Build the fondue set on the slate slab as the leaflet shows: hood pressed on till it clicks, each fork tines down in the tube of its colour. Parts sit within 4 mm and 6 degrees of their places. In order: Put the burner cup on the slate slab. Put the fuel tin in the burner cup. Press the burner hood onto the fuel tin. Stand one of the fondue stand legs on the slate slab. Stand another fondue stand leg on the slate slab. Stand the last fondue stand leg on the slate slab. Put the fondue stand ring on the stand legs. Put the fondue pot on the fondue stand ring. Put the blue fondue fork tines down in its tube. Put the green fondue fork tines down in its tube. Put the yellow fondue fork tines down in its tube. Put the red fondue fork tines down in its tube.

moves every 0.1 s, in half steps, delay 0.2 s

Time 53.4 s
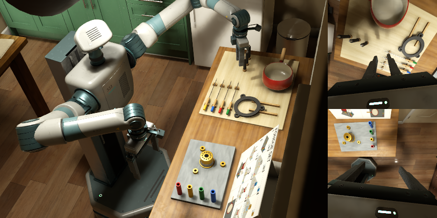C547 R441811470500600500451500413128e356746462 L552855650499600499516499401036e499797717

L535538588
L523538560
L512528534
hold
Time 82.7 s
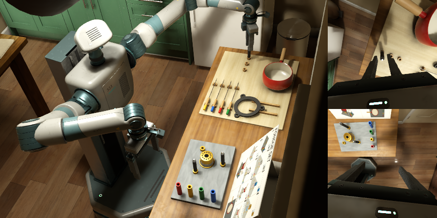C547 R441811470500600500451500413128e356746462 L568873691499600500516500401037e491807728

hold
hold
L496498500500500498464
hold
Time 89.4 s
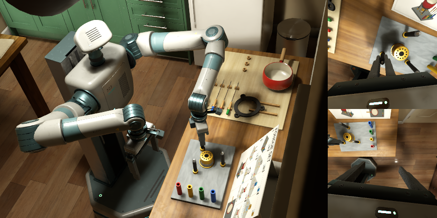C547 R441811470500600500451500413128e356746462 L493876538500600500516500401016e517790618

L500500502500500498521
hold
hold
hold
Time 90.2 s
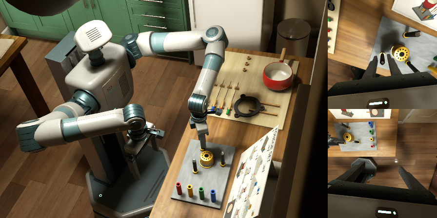C547 R441811470500600500451500413128e356746462 L493876538501600500516500401037e517790618

L502452504
L512432506500502500500
L526430508
L558440517502506498500
L590456525502508498500
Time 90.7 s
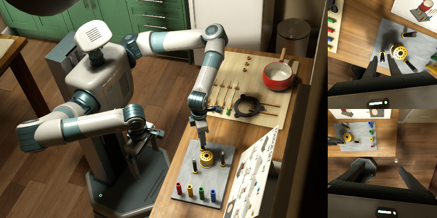C547 R441811470500600500451500413128e356746462 L494870539501600500515500401037e517786620

L616476537502512496500
L630490547502514496500
L631504559502516494500
L629512569502516494500
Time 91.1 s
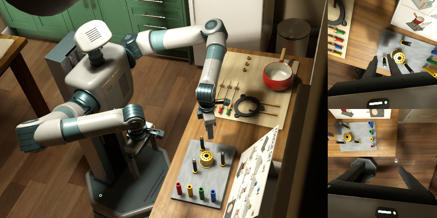C547 R441811470500600500451500413128e356746462 L508863542502600501511501401037e518785627

L623520579500516492500
L615524589500518492500e515520578
L605530599500518492500
L595534607502518492500
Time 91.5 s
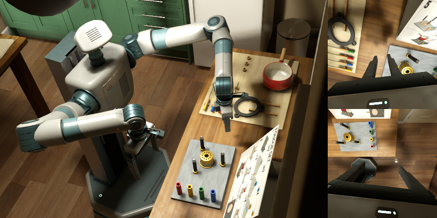C547 R441811470500600500451500413128e356746462 L528865552505600501502501400037e521789638

L583540613502516494500
L573546615502514494500
L561552609500512494500
L549554596500510496500
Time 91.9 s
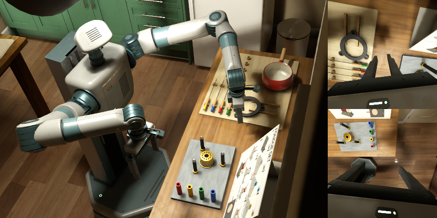C547 R441811470500600500451500413128e356746462 L543871568508600501492502400037e523793653

L533552572500508496500
L522546548500506498500
L510532526
hold
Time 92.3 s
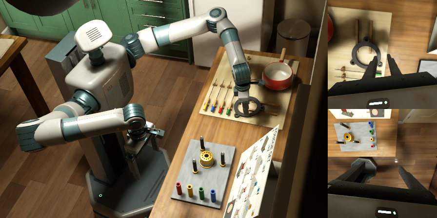C547 R441811470500600500451500413128e356746462 L551879583510599501487502401037e523798664

hold
hold
hold
hold
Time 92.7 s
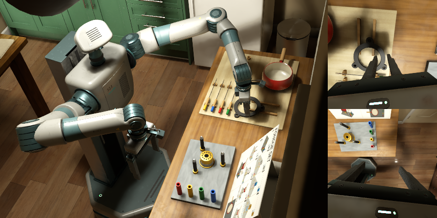C547 R441811470500600500451500413128e356746462 L551882585511599501486502401037e523799665

hold
L498498498
hold
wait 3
L498512502
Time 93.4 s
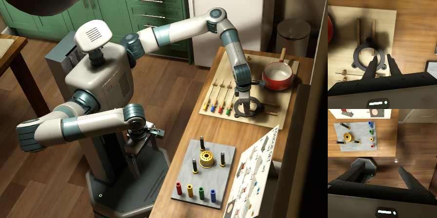C547 R441811470500600500451500413128e356746462 L551882584511599501486502401037e523799665

L498524502e502506492
L498534504e504512488
L498534502
L498530502500500498500
L498522502
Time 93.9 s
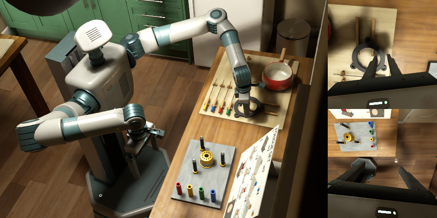C547 R441811470500600500451500413128e356745462 L551886585511599501486502401037e523800664

L498514502
hold
hold
L500498502500500500464
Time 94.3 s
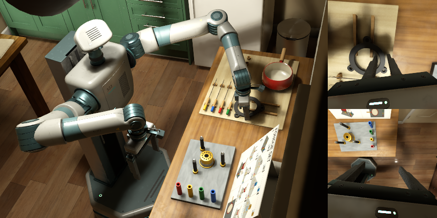C547 R441811470500600500451500413128e356745462 L551890585511599501486503401037e523802664

hold
hold
hold
hold
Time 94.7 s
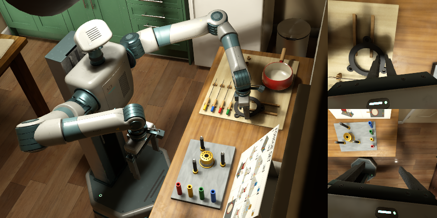C547 R441811470500600500451500413128e356745462 L551890585511599501486503401020e523802664

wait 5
L498474500
L494448494
L480416476500500502500
L462398454
L445396427502500504500
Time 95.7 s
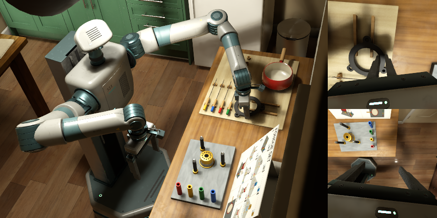C547 R441811470500600500451500413128e356745462 L551887584511599500486502401020e523800665

L433406411
L427420399502498504500e495454404
L421430395e491456398
L417440391500498504500e489464392
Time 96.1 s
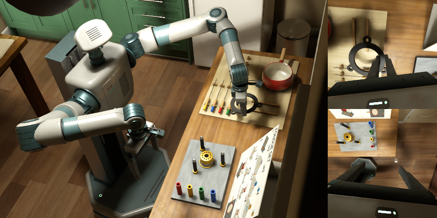C547 R441811470500600500451500413128e356745462 L543872573509600501486502401020e523792654

L415446389500498504500e485470388
L415454385500498506500e481474382
L413462383
L413466383500498504500
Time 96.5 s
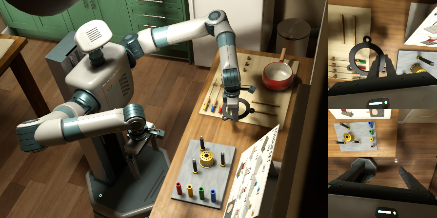C547 R441811470500600500451500413128e356746462 L531863556507600501488501401020e521786638

L413470383500498504500
L413476383500498504500
L413480383500498504500
L411486383500498504500
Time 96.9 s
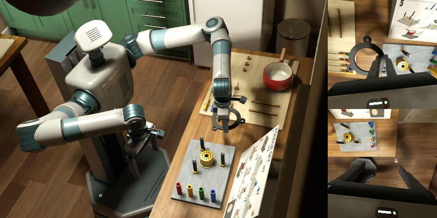C547 R441811470500600500451500413128e356746462 L518858537504600501489501401020e516784620

L413492385500498504500
L419502391
L427512403500498502500
L445524429500498502500
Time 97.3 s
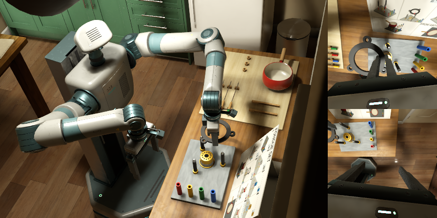C547 R441811470500600500451500413128e356746462 L505857518501600501490501400020e509784601

L462528454
L480522478
hold
hold
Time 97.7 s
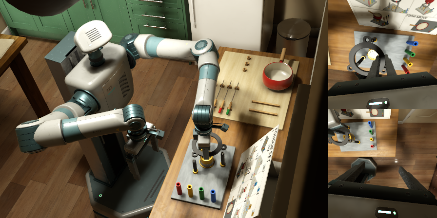C547 R441811469500600500451500413128e356746462 L496861507500600500491500400020e504788591

hold
hold
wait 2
L500496506
hold
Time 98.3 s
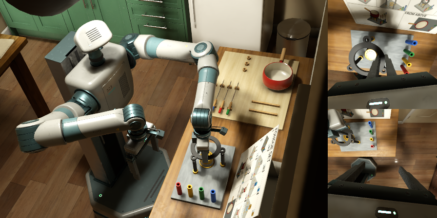C547 R441811470500600500451500413128e356746462 L495862506500600500491500400020e504788591

hold
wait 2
L498504504
L498514504
L498520504
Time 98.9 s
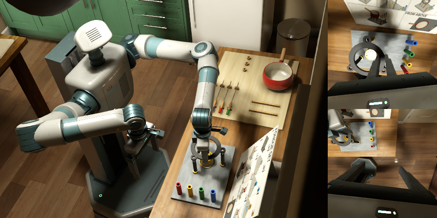C547 R441811470500600500451500413128e356746462 L496862506500600500491500400020e504788591

L500520504
L500518504
L500518504
L498512504
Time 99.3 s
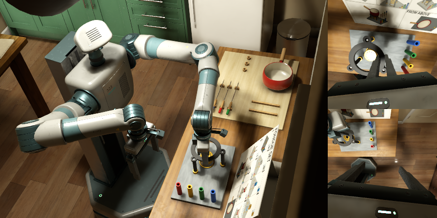C547 R441811470500600500451500413128e356746462 L496866506500600500491500400020e504790591

hold
hold
hold
L500500504500500500521
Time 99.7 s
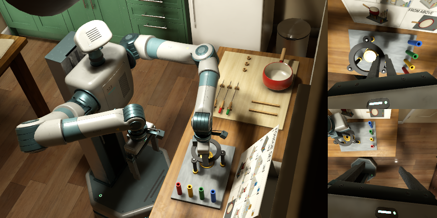C547 R441811470500600500451500413128e356746462 L495868506500600501491501400020e504792590

hold
hold
hold
hold
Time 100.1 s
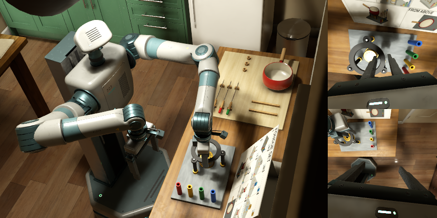C547 R441811470500600500451500413128e356746462 L496868506500600501491501400041e504792590

L498498502
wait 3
L502474506498498500500
L510450510
L534428528498496500500
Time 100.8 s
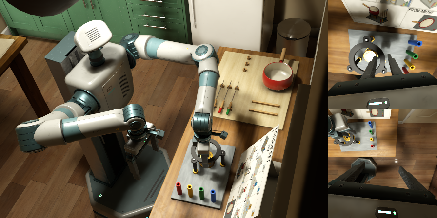C547 R441811470500600500451500413128e356746462 L495868506500600501491501400041e504792590

L562424547498496500492
L587432565496494500500
L603446579496492500500
L611460587494492500500
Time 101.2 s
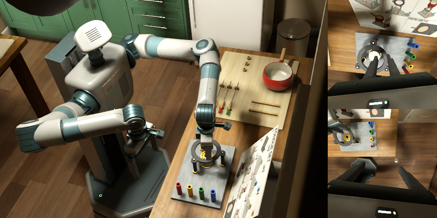C547 R441811470500600500451500413128e356746462 L503857511500600499494499400033e507786597

L615468591494490500500
L615476593494490500500e537496592
L615482595496490500500
L613488599496490500500
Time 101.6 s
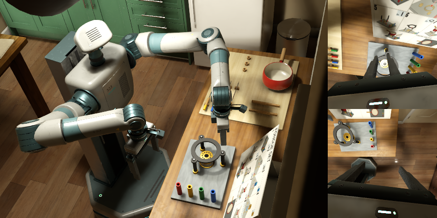C547 R441811470500600500451500413128e356746462 L521852525500600496499496400033e514784613

L613490601494488500500
L611494603494488498500
L609496605494488498500
L605500607494488498500
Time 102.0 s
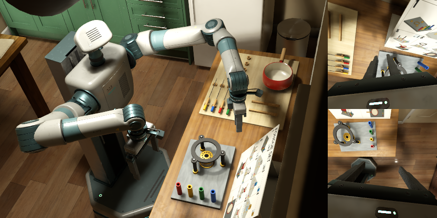C547 R441811470500600500451500413128e356746462 L539850540500600493505493400033e519785628

L603502609494488500500
L601504611494488500500
L599506613494488500500
L597506617494488498500
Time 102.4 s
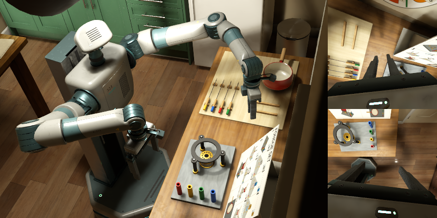C547 R441811470500600500451500413128e356746462 L555851556501599490511490401033e521788642

L593508619494488498500e505516574
L591510619494488498500
L587512621494488498500
L585514623494490498500
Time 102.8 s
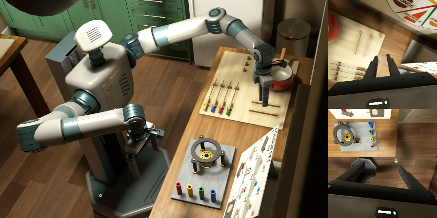C547 R441811470500600500451500413128e356746462 L570852574502599486517486402033e522790655

L583516625494490498500
L581518625494490498500
L579520625496490498500
L577524627496490498500
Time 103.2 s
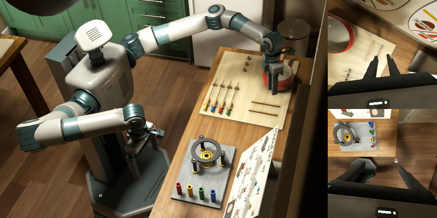C547 R441811470500600500451500413128e356746462 L584855593504598483522483404033e522794666

L573528625496492498500
L567532617496492498500
L559536605498494498500
L545536578498494498500
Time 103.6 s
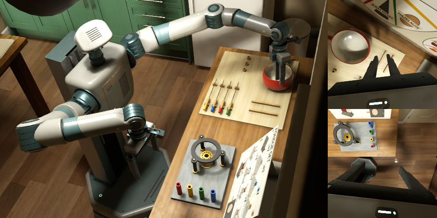C547 R441811470500600500451500413128e356746462 L596859612505598481527480406033e521799673

L530538552
L516526528
hold
hold
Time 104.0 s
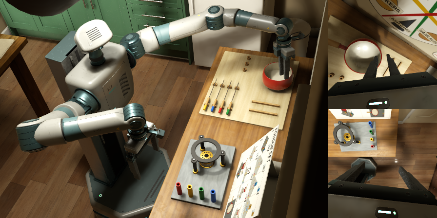C547 R441811470500600500451500413128e356746462 L602865623506598480529479407033e521802674

hold
L498498500
hold
L498500500
L500518496
L500536490
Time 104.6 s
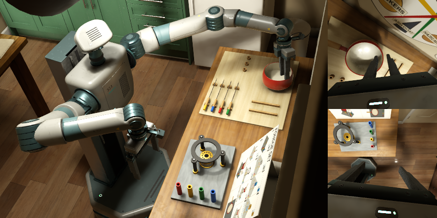C547 R441811470500600500451500413128e356746462 L602866623506598480529479407033e521803675

L502550488500498500500
L502552488
L500544490
L498532492
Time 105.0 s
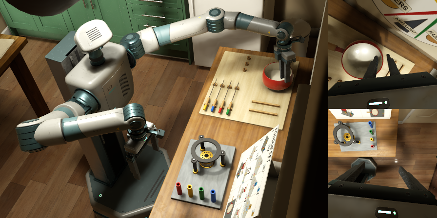C547 R441811470500600500451500413128e356746462 L603872622506598480530479407033e522806673

L498520496
hold
hold
L498498500500500498468
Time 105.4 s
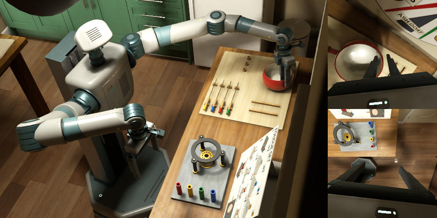C547 R441811470500600500451500413128e356746462 L603877621506598480530479407033e522808672

hold
hold
hold
L498498500500500500500
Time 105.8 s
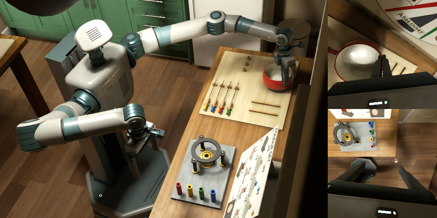C547 R441811470500600500451500413128e356746462 L603877621507598480530479407004e522808673

hold
hold
L496496500
hold
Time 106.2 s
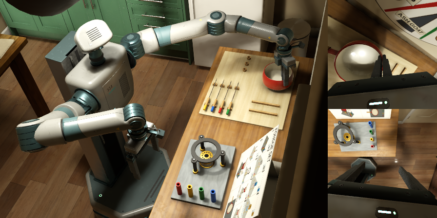C547 R441811470500600500451500413128e356746462 L603877621506598481530480407004e522808672

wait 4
L496496498
hold
hold
L490476492e500486496
L482456482e498470498
L462436458e496464504
L441426437e496460500
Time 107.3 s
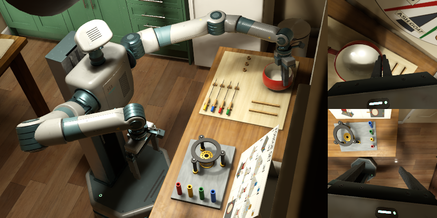C547 R441811470500600500451500413128e356746462 L603876620506598480529479407004e522807674

L421424413e496456494
L409432399
L403440393504500502500
L401448389
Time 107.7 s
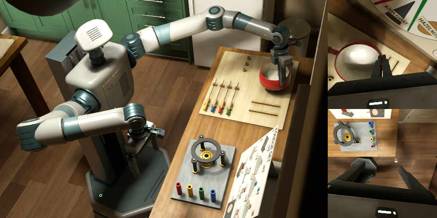C547 R441811470500600500451500413128e356746462 L594867610507597479530478407004e521801676

L399452389
L399456387504500500500
L399458387
L397460385504500500500
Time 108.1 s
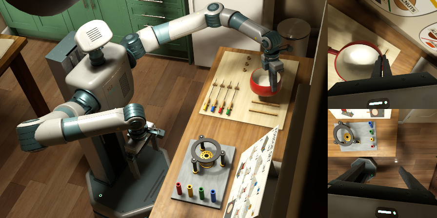C547 R441811470500600500451500413128e356746462 L580859593507598479531478407004e521796672

L399462387e505466426
L397464387504498502500e503464420
L399464387e501466414
L399466387e499468408
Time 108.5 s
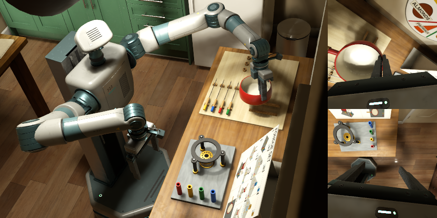C547 R441811470500600500451500413128e356746462 L564854574507598480531478408004e522791663

L399468387e495468404
L399470387e491466400
L397470387504500500500
L397472387
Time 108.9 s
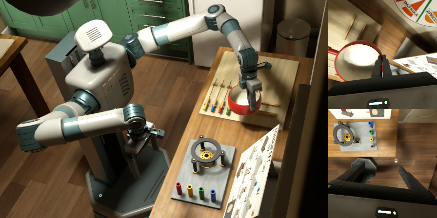C547 R441811470500600500451500413128e356746462 L549850556507598480533479408004e521786650

L397474387
L397476387502498500500
L399478387
L399480387
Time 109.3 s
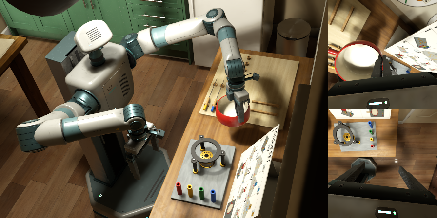C547 R441811470500600500451500413128e356746462 L534846538507598480533479408004e519781634

L399484387
L399488389
L405494395
L413502407
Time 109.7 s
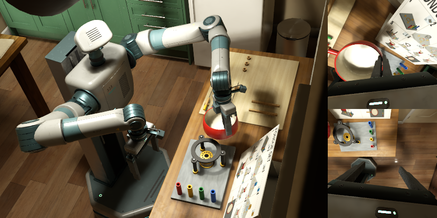C547 R441811470500600500451500413128e356746462 L518844519507598480534479408004e513779616

L433512429
L452520454
L474516476504500502500
hold
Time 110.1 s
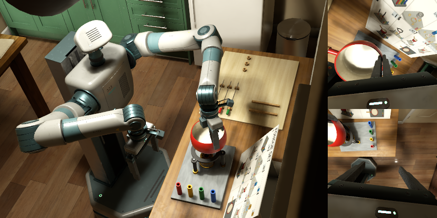C547 R441811469500600500451500413128e356746462 L505845504507598480534479408004e507779602

L494498500
hold
hold
hold
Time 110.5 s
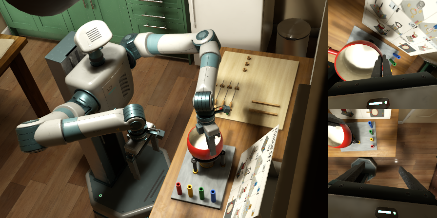C547 R441811470500600500451500413128e356746462 L503848502507598480534479408004e507780600

hold
L498494506506498500500
L500500508
L500510510506498502500
L500518510
L500520510
